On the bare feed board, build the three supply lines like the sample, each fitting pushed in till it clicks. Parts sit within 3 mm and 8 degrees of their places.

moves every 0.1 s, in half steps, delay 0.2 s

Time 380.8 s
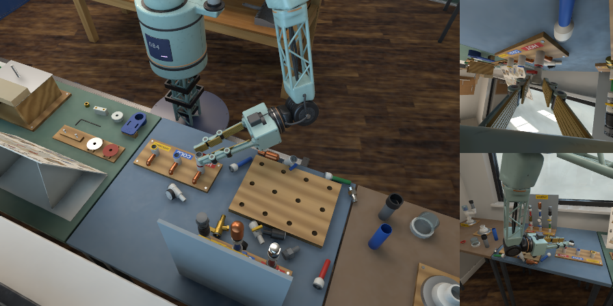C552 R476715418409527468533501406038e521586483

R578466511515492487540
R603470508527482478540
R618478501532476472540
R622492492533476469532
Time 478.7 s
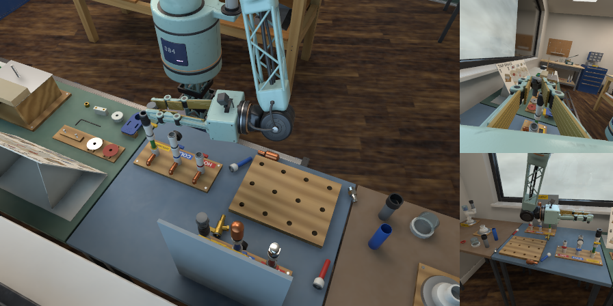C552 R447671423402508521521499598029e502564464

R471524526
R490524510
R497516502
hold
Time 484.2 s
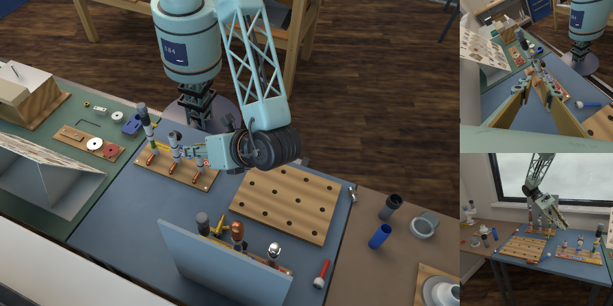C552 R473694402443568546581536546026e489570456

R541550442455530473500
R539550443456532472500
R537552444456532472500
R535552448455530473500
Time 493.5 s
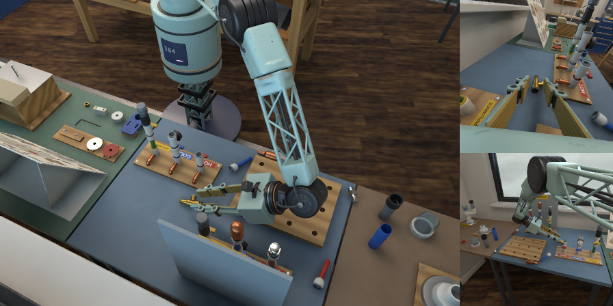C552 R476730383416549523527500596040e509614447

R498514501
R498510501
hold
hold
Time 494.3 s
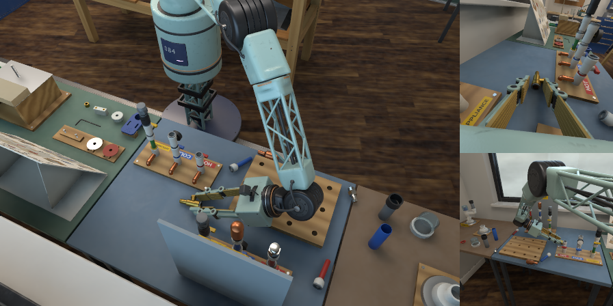C552 R474735383416549523526500597040e509618446

hold
hold
hold
hold
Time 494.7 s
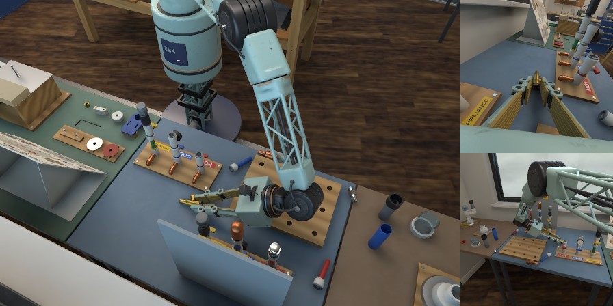C552 R474735383416548523526500597024e509618446

hold
R500494500
R500484500
R500462500498500497500
R500444500498500492500
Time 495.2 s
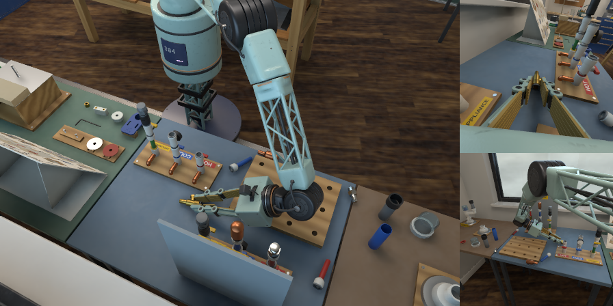C552 R474734383415548523526500597024e509617446

R500436507495502482500
R497442515492504474500
R497446523489506469500
R497448523490506467500
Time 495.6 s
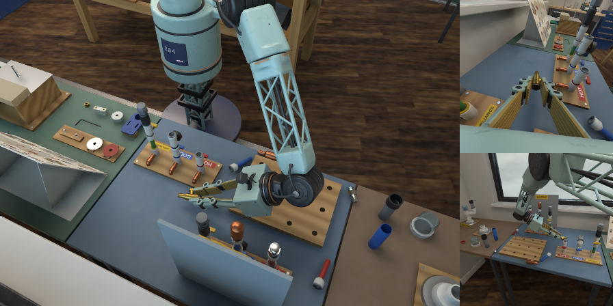C552 R474723384419556520525501597024e507603449

R496448525491506464500
R495450528491506464500
R496450532490506462500
R495450535489506460500
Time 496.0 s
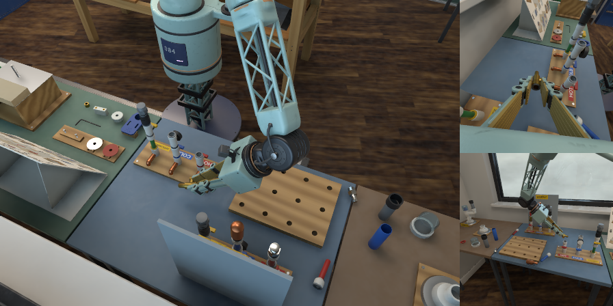C552 R473712389435574516528503596024e498574456

R494450538489506460500
R492452539490506458500
R492452542489506456500
R492452546487506452500
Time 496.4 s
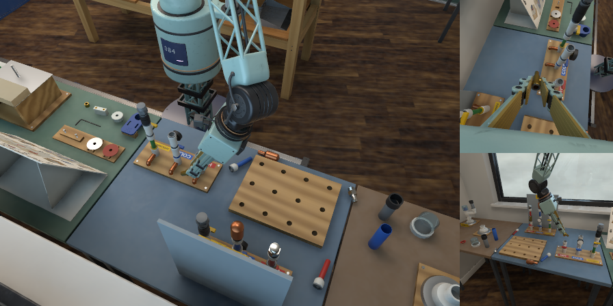C552 R472703396455588510531505595024e484547469

R491452549486506448500
R492456546486506448500
R492466539488504454500
R493478532490504462500
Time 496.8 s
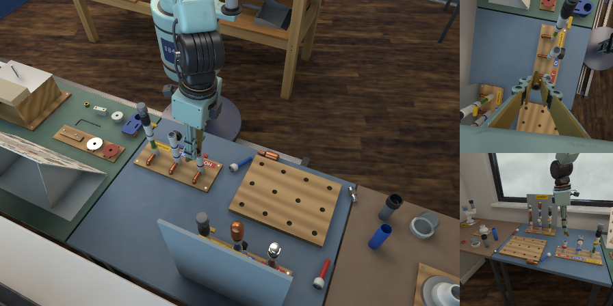C552 R471692407491600499536504593024e466524485

R494486526493502467500
R494492522494502469500
R497498518492502470500
R496506514491502473500
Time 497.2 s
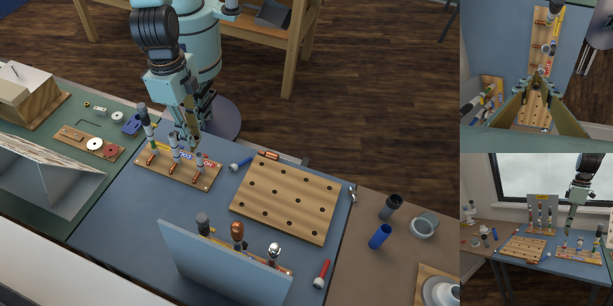C552 R470688414517598490539503592024e451513496

R497510511493502476500
R499516505496500481500
R499520503498500488500
R500520500498500492500
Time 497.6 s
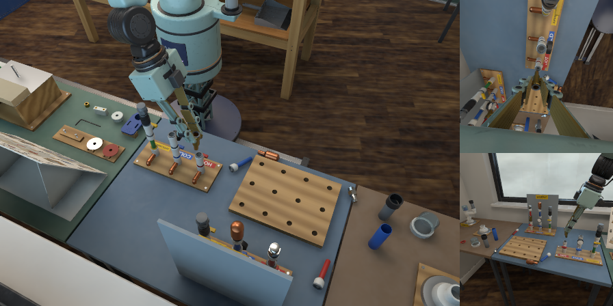C552 R469689418534593484541501591024e442512497

R500514500
R500508500
hold
hold
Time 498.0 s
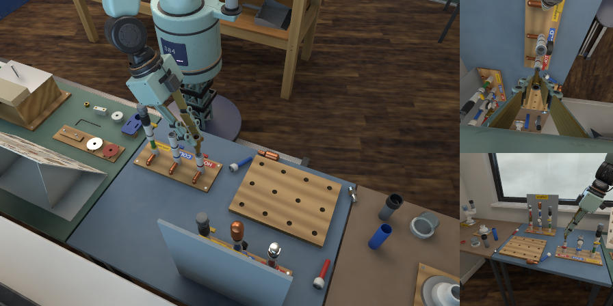C552 R469692418538591483541500591024e439515494

hold
R498508501501500497500
R497514499
R499518498501498497500
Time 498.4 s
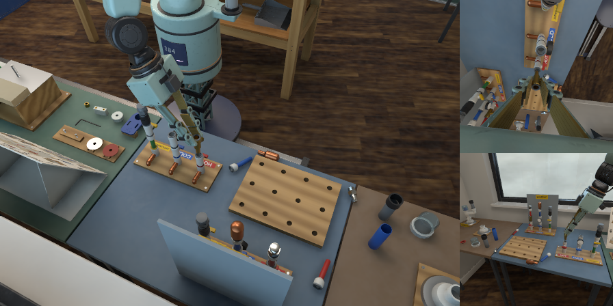C552 R469693418538591483541500591024e439515494

R500516500
R500516500
R500518500
R500518500
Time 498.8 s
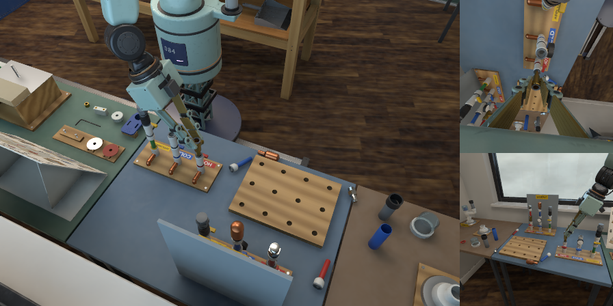C552 R469697418540590484540498592024e438518490

R500520500
R500520500
R502524499501502502500
R502524499
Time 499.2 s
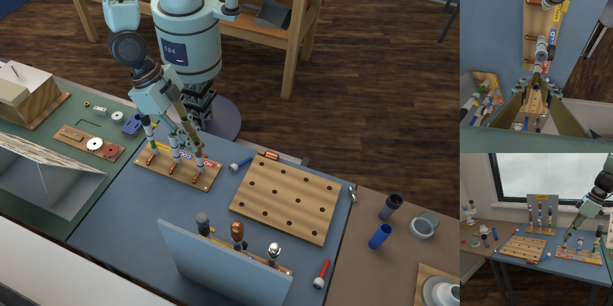C552 R469701418540590484540499592024e438520488

R504532500500500504500
R503532498503500505500
hold
hold
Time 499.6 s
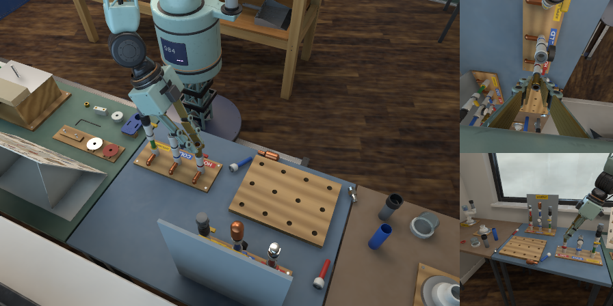C552 R469701418540590483541499591024e437521486

hold
R503524498502500503500
R502514499
R500504500501500502500
R498498501500500500500
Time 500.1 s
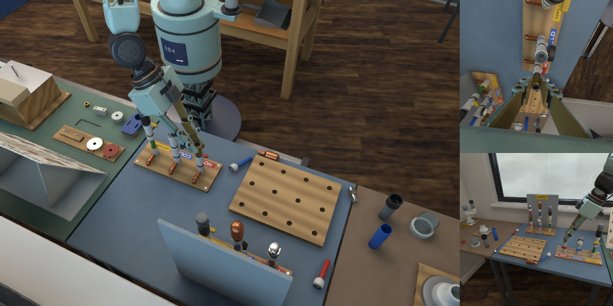C552 R469701418540590484540499592024e437521486

R498496501
hold
hold
R498498501
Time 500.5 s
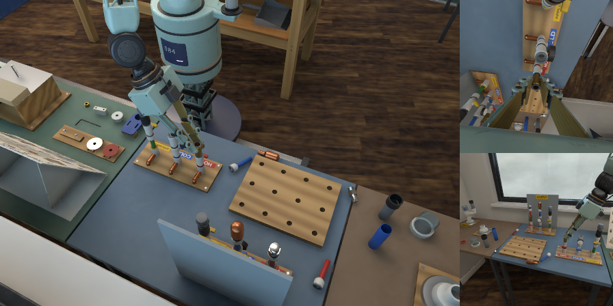C552 R469701418540590483540499592024e437521487

R500500500500500500514
hold
hold
hold
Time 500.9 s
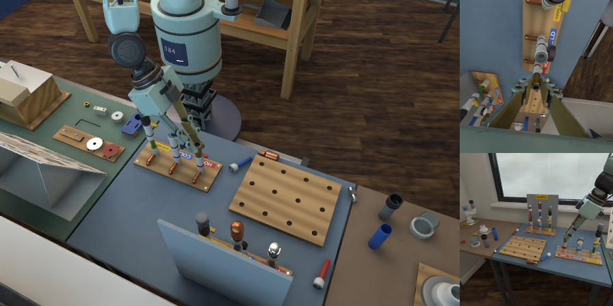C552 R469701418540590483540499592024e437521487

R500500500
R497490502
R493476504
R488452507501496502500
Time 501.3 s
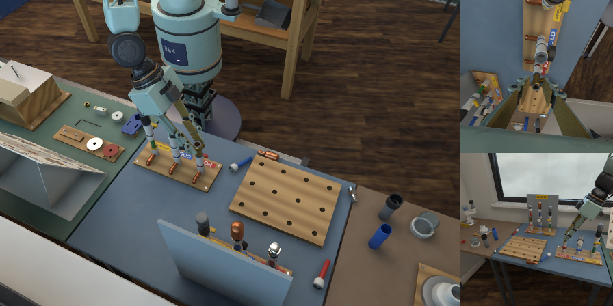C552 R469701418540590483540499592038e437521487

R486432508502490503500
R500430507503480505500
R515446503505470509500
R530474499506464510500
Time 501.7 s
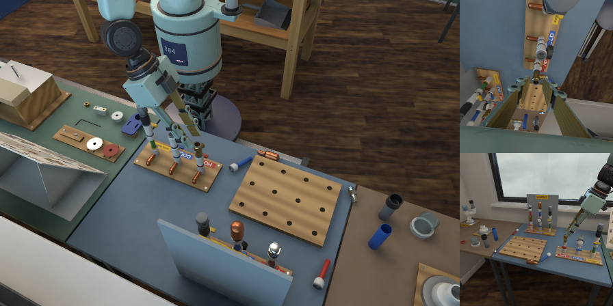C552 R466692419540590485537499593038e437515494

R538494499506462510500
R545512498506462510500
R549522497504464511500
R551530496503464510500
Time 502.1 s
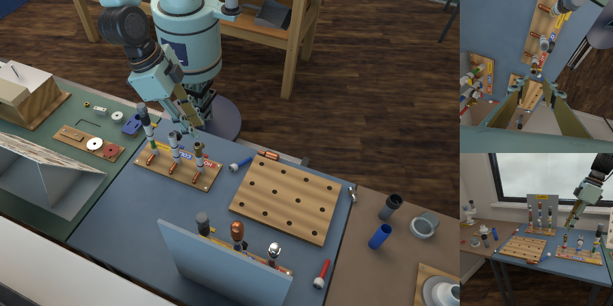C552 R472684420536593497514498599038e442513496

R551538496503464510500
R551546496505464509500
R552552498503466510500
R552560498503466510500
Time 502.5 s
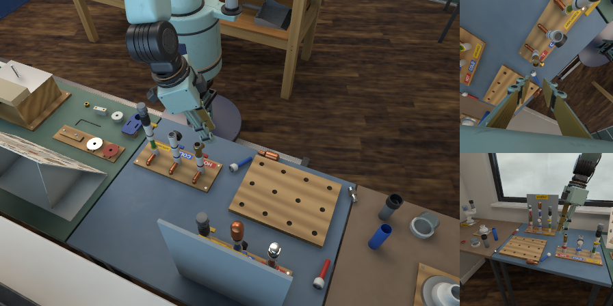C552 R482691419527596509487495599038e452520488

R550568499503464510500
R543576499503466510500
R537578500502470508500
R527572499501476506500
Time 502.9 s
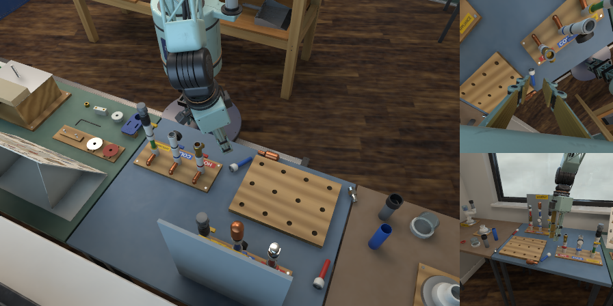C552 R493703418516597519461489591038e465531478

R516560500500482504500
R507542500498490501500
R501528502498494501500
R500512500
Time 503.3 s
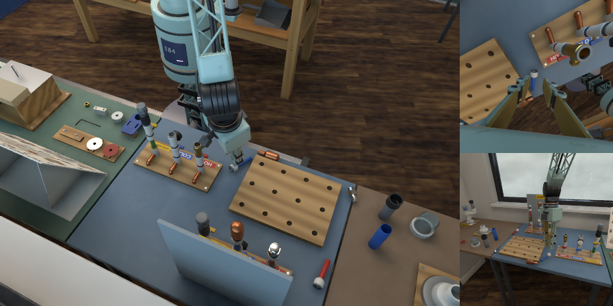C552 R499719418506597524445484582038e475544469

hold
hold
hold
R500514500497500499500
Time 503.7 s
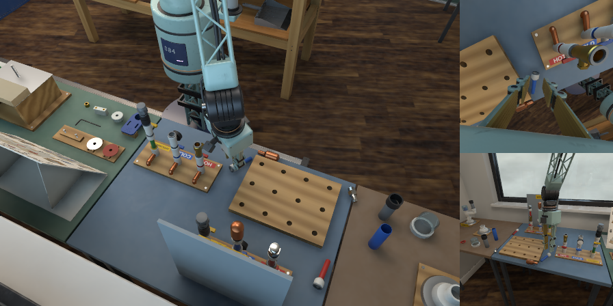C552 R500722418505597524443483580038e477546467

R501526502
R501538502
R501540502
R500534500
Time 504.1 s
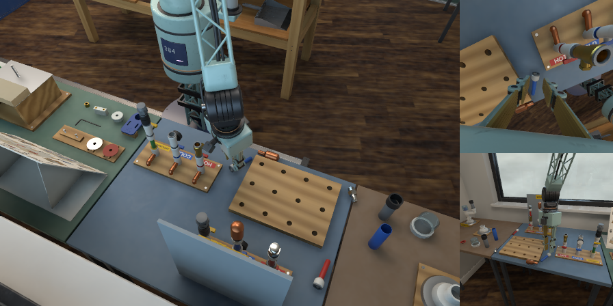C552 R500725418505597522443485581038e477547467

R501524502
R501514502
R500508500
hold
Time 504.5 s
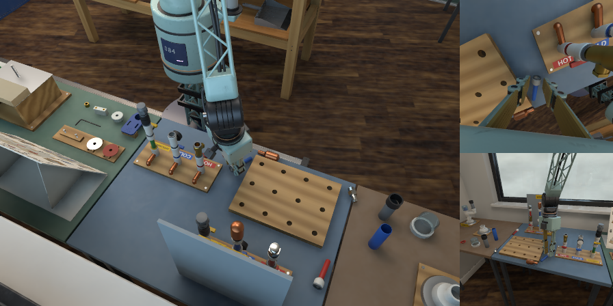C552 R500732419505597523443485581038e478552463

R500502500497500499462
hold
R500500500500500500500
hold
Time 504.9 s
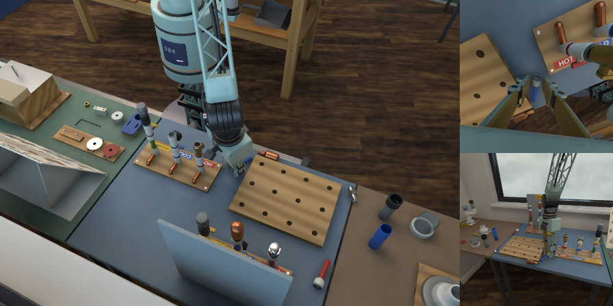C552 R500733419505597522443485581038e478552463

hold
hold
hold
hold
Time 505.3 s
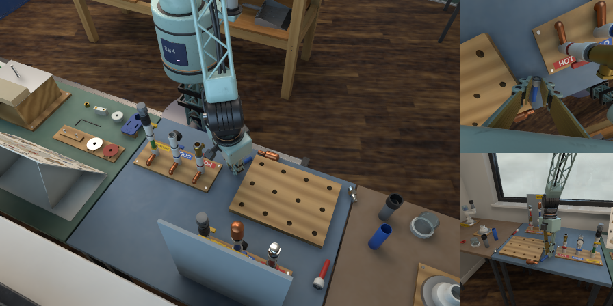C552 R500733419506597522443485581024e478552463

R500492500
R500480500
R498454501498502504500
R496430500496502509500
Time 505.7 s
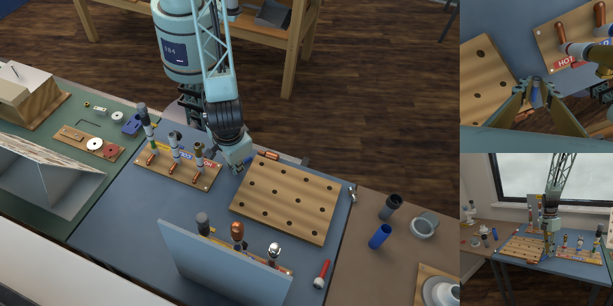C552 R500732419506597522443485581024e478552463

R484402504493506525500
R469390506488512539500
R457386509484514548500
R447390507482514554500
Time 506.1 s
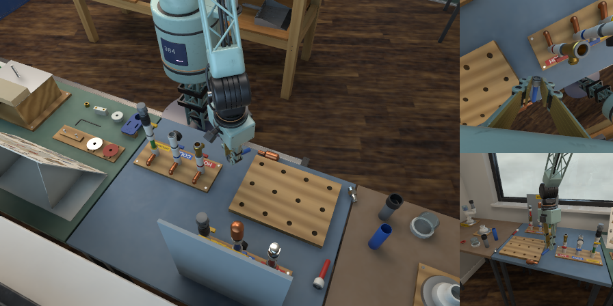C552 R497716419496599517448484584024e479541472

R439398510484516557500
R434404510484516560500
R432412509482516561500
R433418508480516562500
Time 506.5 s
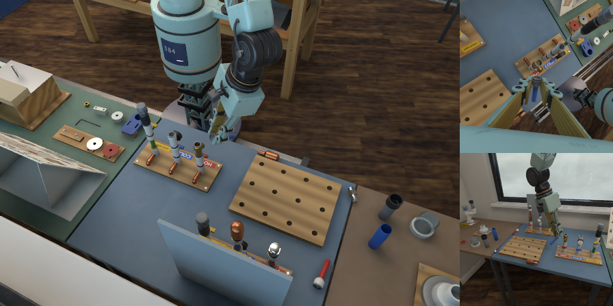C552 R485693421464593506465481591024e485527488

R432428509480516562500
R433438508482518561500
R436452509482518561500
R438466508482518561500
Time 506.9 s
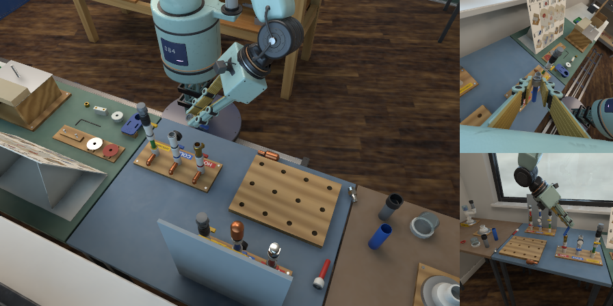C552 R471676424432573500483484597024e492525493

R447488507483516558500
R460510507484514553500
R474532503487510542500
R487544501492506530500
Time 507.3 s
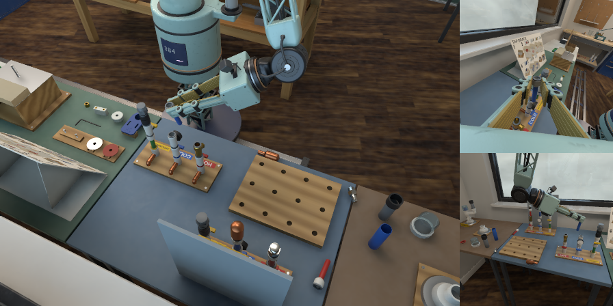C552 R460670425412547502499493600024e501536486

R494536501
R498520501499500505500
R498508501
hold
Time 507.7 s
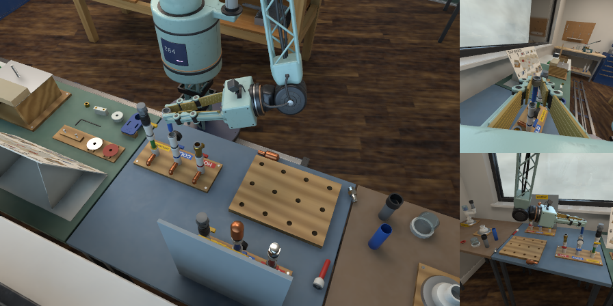C552 R456678425403525505505500600024e508554474

hold
hold
R500506500
R501512497
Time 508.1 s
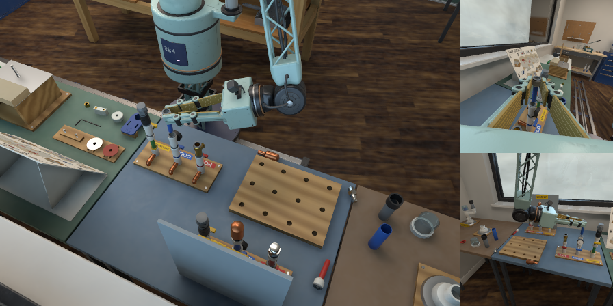C552 R456678425404526504505501600024e509554474

R501516497
R500518500
R500518500499500498500
R500518500
